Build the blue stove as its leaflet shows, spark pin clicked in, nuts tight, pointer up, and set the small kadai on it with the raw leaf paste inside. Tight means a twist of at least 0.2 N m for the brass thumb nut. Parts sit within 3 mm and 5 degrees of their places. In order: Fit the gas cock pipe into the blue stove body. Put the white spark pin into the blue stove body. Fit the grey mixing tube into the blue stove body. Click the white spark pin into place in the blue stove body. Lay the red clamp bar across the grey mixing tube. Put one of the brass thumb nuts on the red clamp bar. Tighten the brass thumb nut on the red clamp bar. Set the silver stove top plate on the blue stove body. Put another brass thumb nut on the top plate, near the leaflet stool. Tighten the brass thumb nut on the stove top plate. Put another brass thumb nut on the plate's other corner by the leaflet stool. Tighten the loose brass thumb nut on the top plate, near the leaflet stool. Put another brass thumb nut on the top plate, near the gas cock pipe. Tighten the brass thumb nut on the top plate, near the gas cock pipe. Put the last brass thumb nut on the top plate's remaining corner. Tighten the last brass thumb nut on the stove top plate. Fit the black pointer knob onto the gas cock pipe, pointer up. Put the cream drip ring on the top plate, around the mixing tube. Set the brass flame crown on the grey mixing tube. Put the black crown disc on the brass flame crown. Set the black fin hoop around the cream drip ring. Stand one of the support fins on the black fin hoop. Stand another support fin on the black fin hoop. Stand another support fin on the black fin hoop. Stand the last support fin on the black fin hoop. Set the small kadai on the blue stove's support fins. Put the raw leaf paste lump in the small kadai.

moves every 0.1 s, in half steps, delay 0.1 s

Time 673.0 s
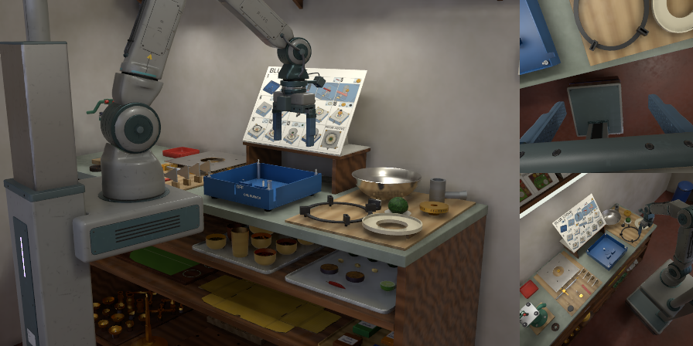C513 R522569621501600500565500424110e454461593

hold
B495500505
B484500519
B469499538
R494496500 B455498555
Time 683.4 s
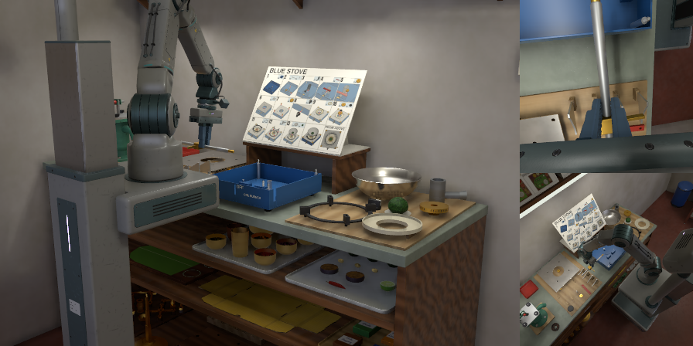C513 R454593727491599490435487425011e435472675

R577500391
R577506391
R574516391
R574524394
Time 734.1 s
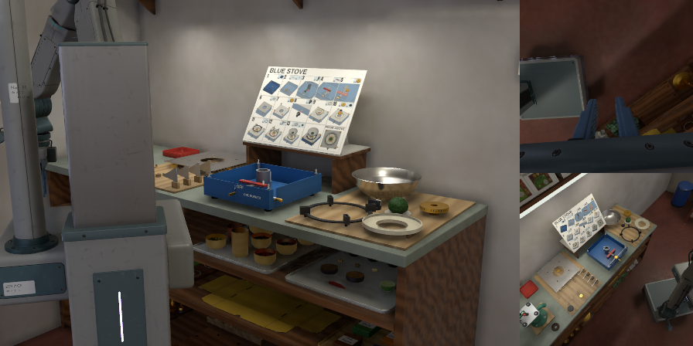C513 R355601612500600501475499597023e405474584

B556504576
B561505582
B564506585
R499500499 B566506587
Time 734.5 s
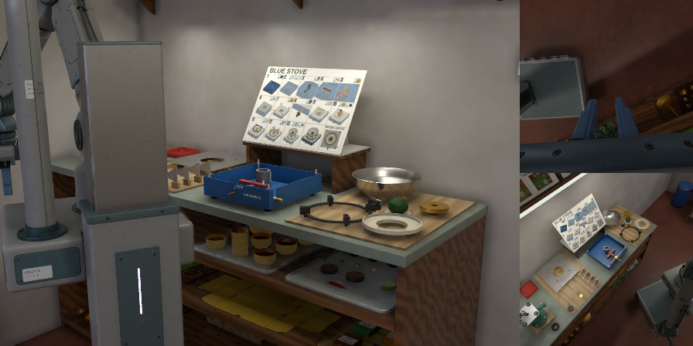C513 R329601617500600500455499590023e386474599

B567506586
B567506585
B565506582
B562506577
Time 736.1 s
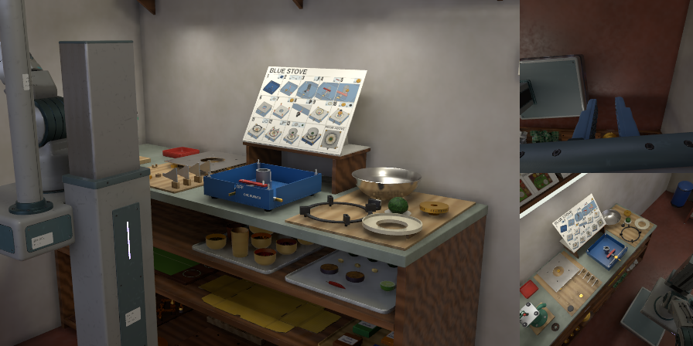C513 R264601608500600500417499556023e318474620

B508501464
R501500501 B510501457
B512501450
B514501443
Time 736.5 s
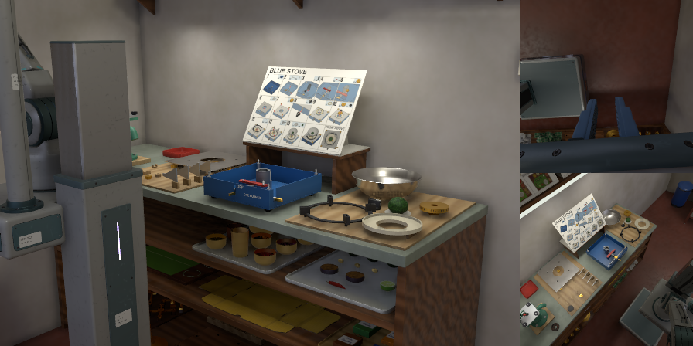C513 R264601621500600500423500564023e319474627

B515501436
R500500503 B516500430
B517500424
B518500419
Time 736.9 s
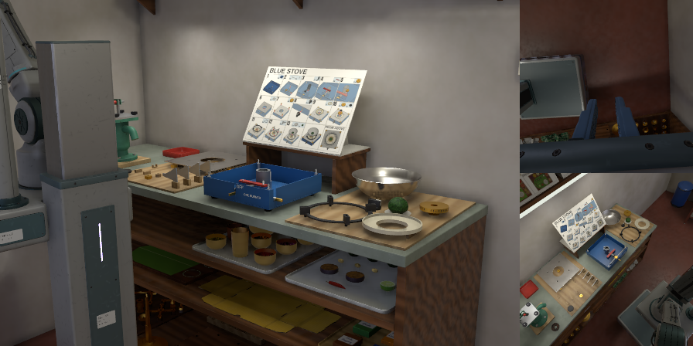C513 R266601644500600500434499575023e321474640

B520500415
B521499411
B522499407
R501500501 B522499403
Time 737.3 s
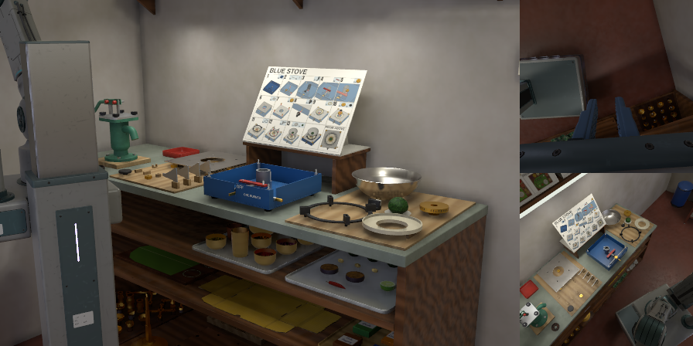C513 R274601673500600500452500588023e327474657

B522498402
B523498399
B523498399
B524498400
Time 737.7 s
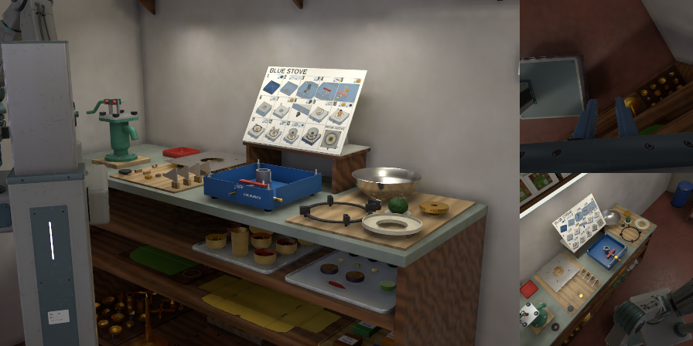C513 R292601703500600500475500597023e339474674

B524498399
B524498400
B523497401
B523497403
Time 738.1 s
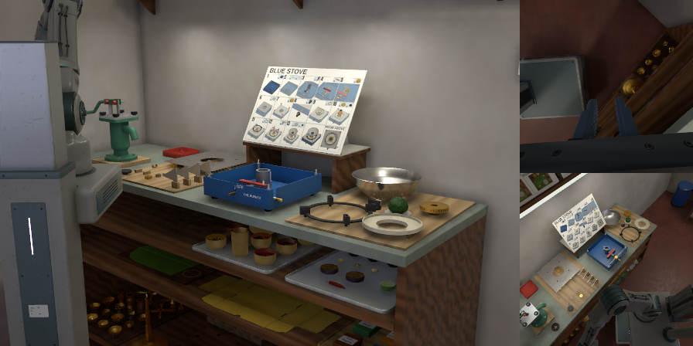C513 R318601728500600500501500600023e356474688

B522497407
B522498412
B521498416
B520498419
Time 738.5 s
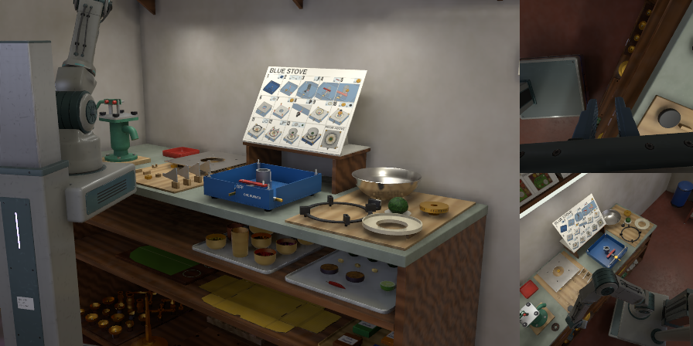C513 R347601745500600500526500597023e375474698

B519498422
B518498428
B516498435
B515498440
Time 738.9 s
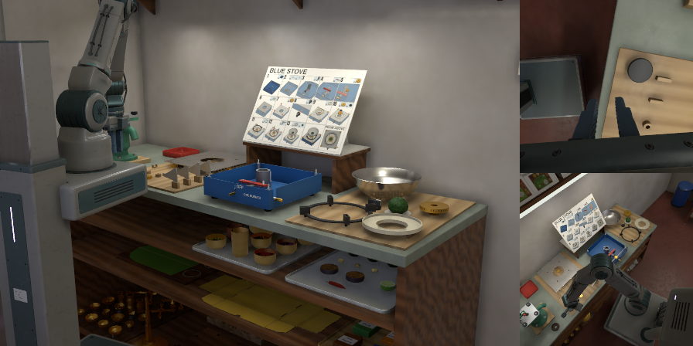C513 R375601754500600500545500589023e392474702

R499498499 B513498447
B512498453
R497500500 B510498460
B509499467
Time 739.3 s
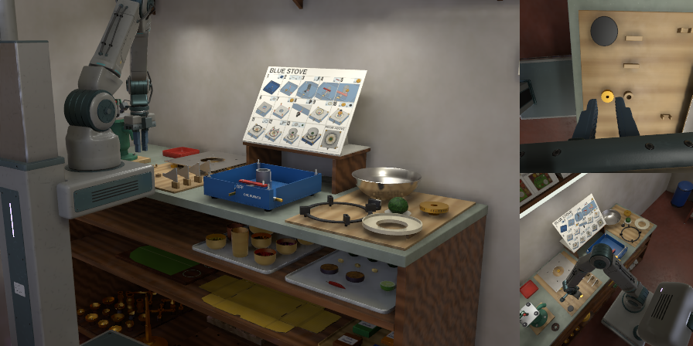C513 R396601756500600500558500581023e405474702

B507499474
B506499480
B504499486
R499500499
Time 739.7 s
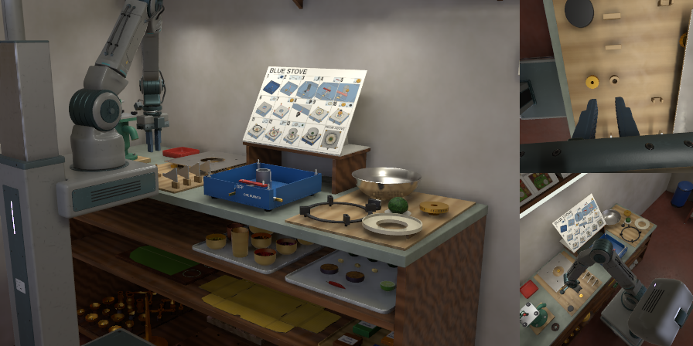C513 R406601757500600500564500577023e412474702

hold
hold
hold
R499502499500496500519 B500500500
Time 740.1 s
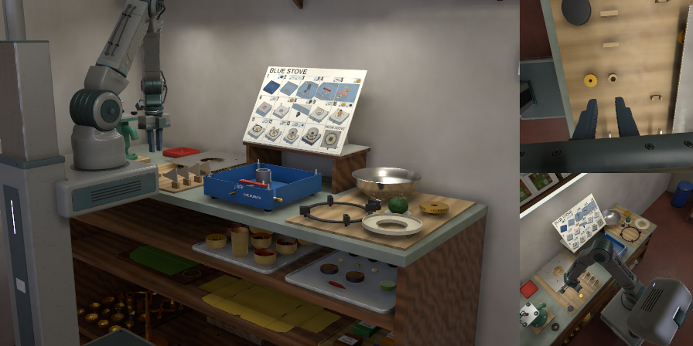C513 R406601757500600500564500576023e413474702

R491510495500476500500
R483522489500450500500
R474534484499426501500
R470540482499414501500
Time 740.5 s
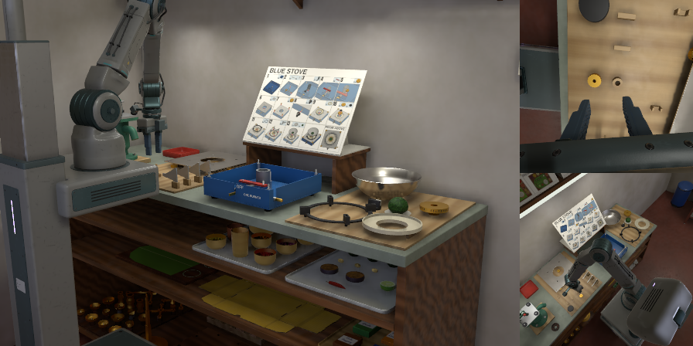C513 R404604755500600500544500590042e414475702

R476542485501430501500
R484538490501456501500
R493524496500480500500
hold
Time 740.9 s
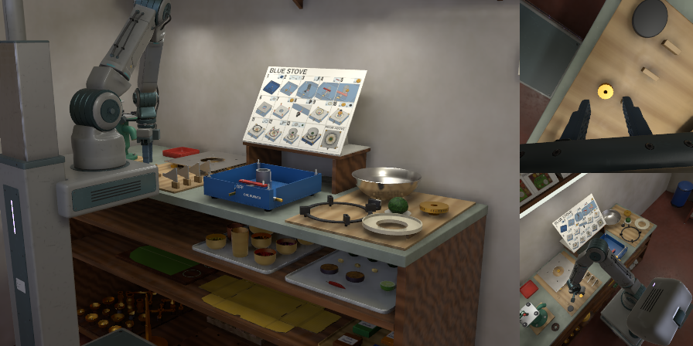C513 R400612753500600500502500600042e417479707

hold
hold
hold
R499528499
R500554497
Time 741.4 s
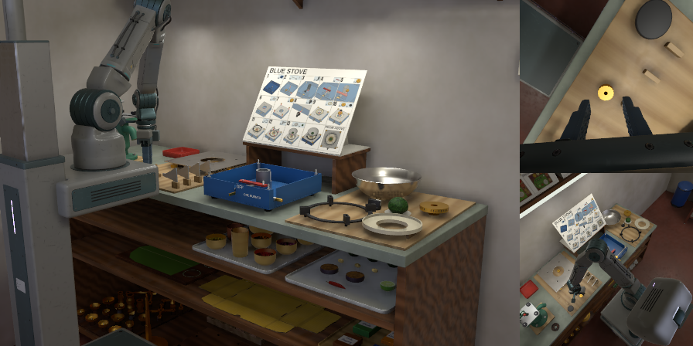C513 R400613753500600500501500600042e417480708

R499558499
R500542500
R501528499
R500518500
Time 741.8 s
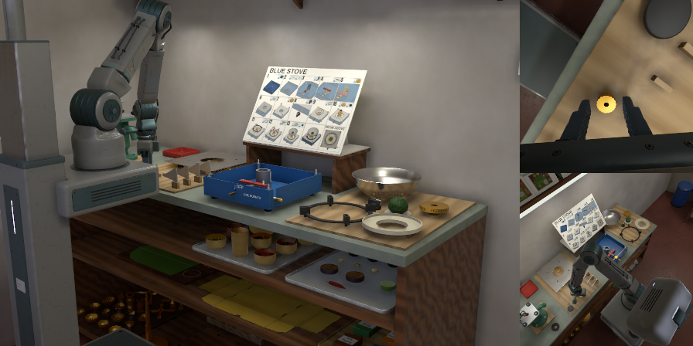C513 R399623752500600500502500600042e416486716

R500508500
R500502500
hold
R500500500500500500460
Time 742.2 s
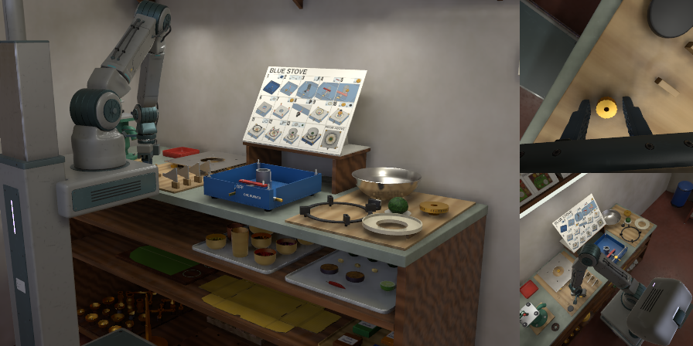C513 R400626752500600500502500600042e415488717

R500500500500500500460
R500498500500500500475
hold
hold
